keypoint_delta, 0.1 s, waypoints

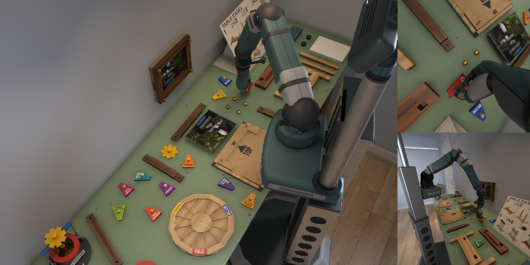R 183 1362 1297, 27 80 54, -36 60 -71, 0, tips 24 37 122, 18 59 108, 6 44 74. Base. Camera 1424, -3 80 60, 100 3 0

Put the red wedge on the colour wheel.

R488478466503500500502500500t501502499i500498499m500500500 B500500499
